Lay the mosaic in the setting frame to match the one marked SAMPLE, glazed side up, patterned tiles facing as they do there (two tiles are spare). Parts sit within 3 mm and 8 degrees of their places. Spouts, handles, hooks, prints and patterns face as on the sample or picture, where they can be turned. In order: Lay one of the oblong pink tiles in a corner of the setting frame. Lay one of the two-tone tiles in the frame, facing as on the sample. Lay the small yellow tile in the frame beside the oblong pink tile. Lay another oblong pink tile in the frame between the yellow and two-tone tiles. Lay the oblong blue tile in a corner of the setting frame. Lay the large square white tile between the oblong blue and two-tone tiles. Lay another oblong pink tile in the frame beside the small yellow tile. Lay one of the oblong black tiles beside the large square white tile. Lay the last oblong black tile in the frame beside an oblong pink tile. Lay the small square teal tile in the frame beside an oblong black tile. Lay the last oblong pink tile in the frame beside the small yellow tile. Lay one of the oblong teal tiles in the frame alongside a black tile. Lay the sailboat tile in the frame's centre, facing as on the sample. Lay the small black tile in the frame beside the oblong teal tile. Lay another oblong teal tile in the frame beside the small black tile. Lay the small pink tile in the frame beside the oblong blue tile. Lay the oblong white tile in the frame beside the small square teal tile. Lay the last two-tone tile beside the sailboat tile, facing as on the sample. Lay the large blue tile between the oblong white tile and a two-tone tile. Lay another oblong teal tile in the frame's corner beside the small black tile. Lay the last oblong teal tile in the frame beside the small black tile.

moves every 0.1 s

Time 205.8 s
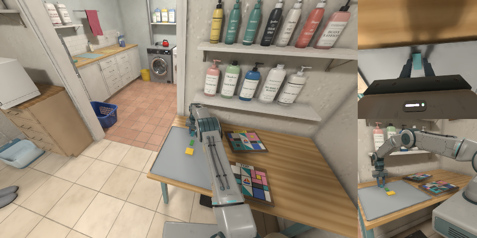C538 R529685437500600500596500473022e532596355

R500500500
hold
R500500500500500500495
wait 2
R500492500
R501485498
R506481488
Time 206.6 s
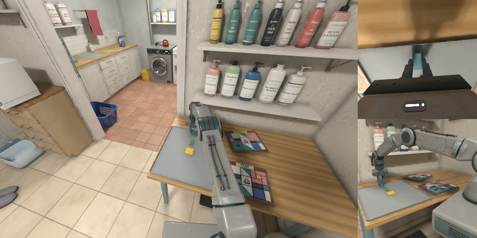C538 R529682436500600500596500472022e532594354

R512483476
R519485464
R522489456e504448477
R524492451
R524494450
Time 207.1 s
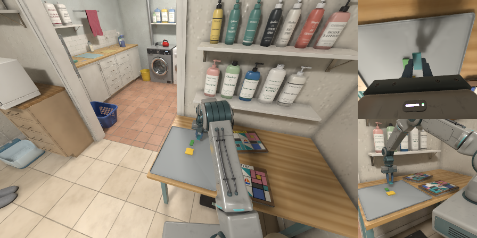C538 R539676416500600500596500472022e534570344

R525495450
R525496450
R525497449
R525498450
R526498450
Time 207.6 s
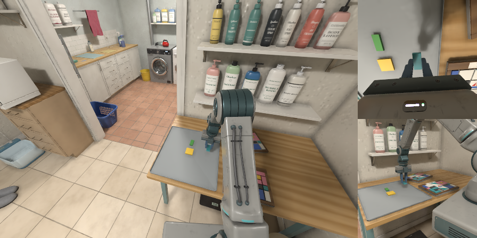C538 R552674391500600500596500473022e541553332

R525499450
R525499450
R525500451
R525501451
R525501450
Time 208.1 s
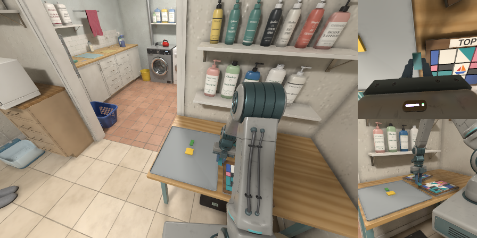C538 R565674366500600500596500473022e549543320

R525502450
R525503450
R524504452500500499500
R523505455
R520506461
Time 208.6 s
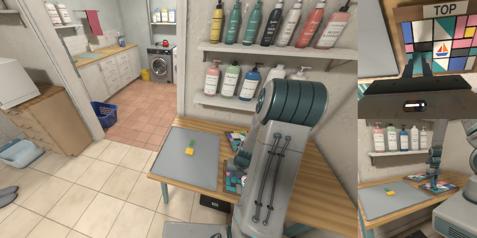C538 R577676342500600500596500473022e558537310

R516507468
R511506478
R506505487
R503504494
R502503497
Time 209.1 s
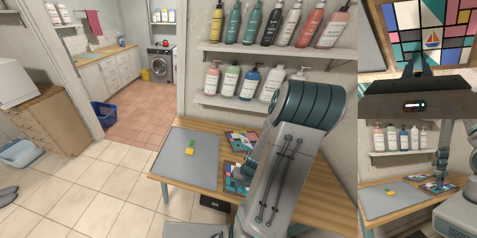C538 R581679333500600500596500473022e563537308

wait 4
R500500500
hold
hold
R500503500500499500500
R500506500
R501507500
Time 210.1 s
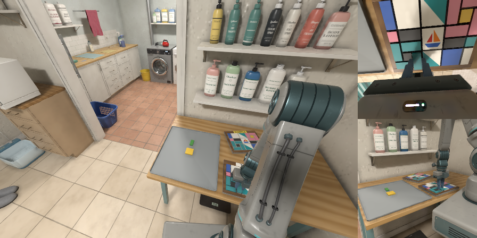C538 R581681333500600500596500474022e564538309

R501506500
hold
R500502500
hold
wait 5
R500500500500500500510
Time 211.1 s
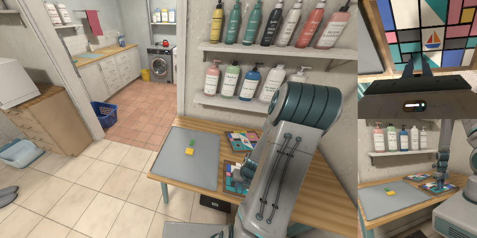C538 R581682333500600500596500474022e566539311

R500500500500500500506
hold
hold
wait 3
R500499500
R500494500
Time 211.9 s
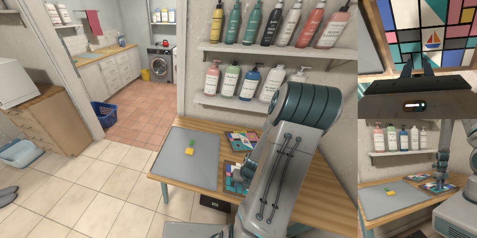C538 R581682333500600500596500473028e565539310

R499487500500499500540
R498478503500498500540
R497470508500496500540
R494463517500493500540
R490459524500491500540
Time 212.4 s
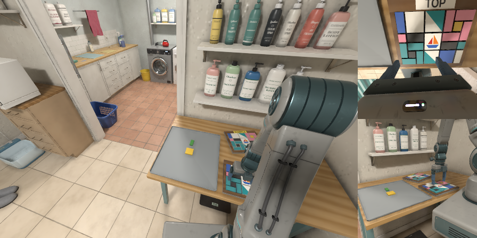C538 R579668338500600500598500481108e558533302

R489460529500490500513
R489465529500489500500
R490473526500490501500
R492480522500492500500
R494487515500495500500
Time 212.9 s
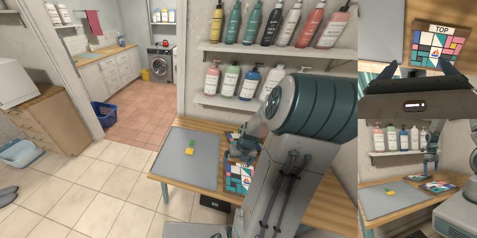C538 R575653350500600500600500497110e552529295

R496493510500497500500
R499497505
R500499502
hold
hold
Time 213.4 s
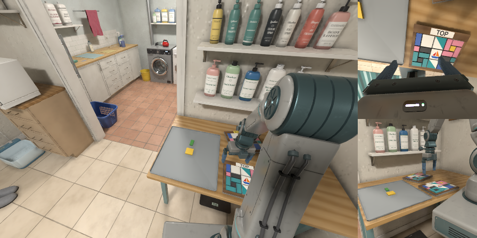C538 R574652352500600500600500499110e552529295

hold
hold
hold
hold
hold
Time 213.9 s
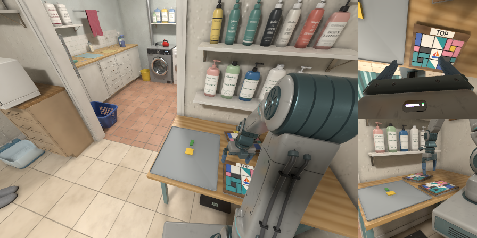C538 R574652352500600500600500498110e552529295

done
